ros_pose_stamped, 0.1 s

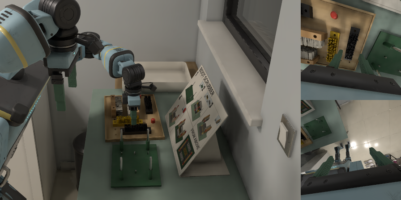R 352 -251 496, 0 0 -100, 0 -100 0, 110. L 471 305 82, 0 0 -100, 16 -99 0, 50. Base. Camera 580 -1086 960, -2 87 -49, 100 4 3
right_pose: {position: {x: 0.3518, y: -0.2510, z: 0.4956}, orientation: {x: 1.000, y: 0.000, z: 0.000, w: 0.000}}
right_gripper: {position: 0.1100}
left_pose: {position: {x: 0.4713, y: 0.3047, z: 0.0815}, orientation: {x: -0.997, y: -0.081, z: -0.001, w: 0.000}}
left_gripper: {position: 0.0498}
base: {forward: 0.0000, left: 0.0000, turn_left: 0.000}

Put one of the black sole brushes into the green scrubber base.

left_pose: {position: {x: 0.4748, y: 0.3055, z: 0.0765}, orientation: {x: -0.997, y: -0.081, z: -0.001, w: 0.000}}
base: {forward: 0.0000, left: 0.0001, turn_left: 0.000}
